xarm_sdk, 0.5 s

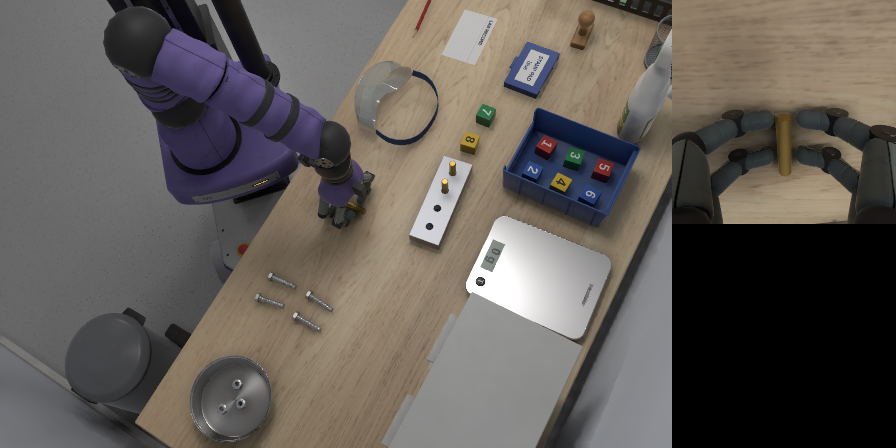R 321 265 -2, 0 0 -100, -68 74 0, 17, tips 18 -15 131, 18 18 131, -18 18 131, -18 -18 130. Camera 895 292 1213, -41 -5 -91, 24 96 -16
arm.set_servo_cartesian([321.4, 265.5, -2.4, 180.0, -0.2, -137.3])
arm.set_gripper_position(117)
arm.move_thumb(18.4, -15.5, 130.7)
arm.move_index(18.4, 17.9, 130.6)
arm.move_middle(-18.4, 17.9, 130.6)
arm.move_ring(-18.4, -17.6, 130.5)

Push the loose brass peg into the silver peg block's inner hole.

arm.set_servo_cartesian([321.4, 265.6, -2.4, 180.0, -0.2, -137.3])
arm.set_gripper_position(37)
arm.move_thumb(18.4, -11.4, 130.7)
arm.move_index(18.4, 10.4, 130.6)
arm.move_middle(-18.4, 10.4, 130.5)
arm.move_ring(-18.4, -10.1, 130.5)
